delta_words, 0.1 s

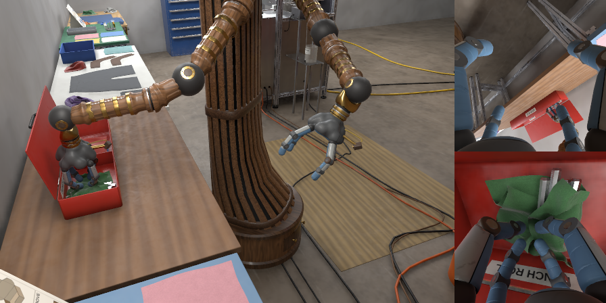R -550 706 1019, -7 98 19, -43 15 -89, 28, tips 0 -24 179, 24 0 179, 0 24 179, -24 0 179. L 233 608 959, -57 81 -15, 28 2 -96, 160, tips 0 89 179, 90 0 179, 0 -90 179, -90 0 179. Base. Camera 1599, -2 51 86, 100 3 0

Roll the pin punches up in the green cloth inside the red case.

R up 3 away 1 tipaway 0 open 1t500499500i501500500m500501500r499500500 L right 0 tipaway 0 close 1t500500500i501500499m500501500r500500499 B500500500
